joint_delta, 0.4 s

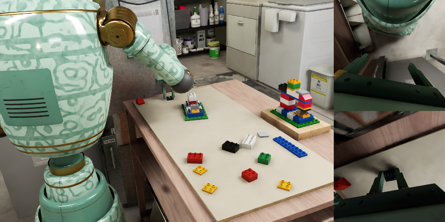R joints 30 36 -20 95 87 -128 -133, 473 -341 776, 1 0 -100, 30 -95 0, 31. L joints -1 4 -46 107 37 -121 87, 244 32 661, 0 0 -100, 0 100 0, 110. Torso joints 293. Base. Camera -903 -473 1321, 91 10 -41, 7 -99 -8

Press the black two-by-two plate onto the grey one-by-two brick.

R514542500558598431592490 L500500500500500499500500 B500500500
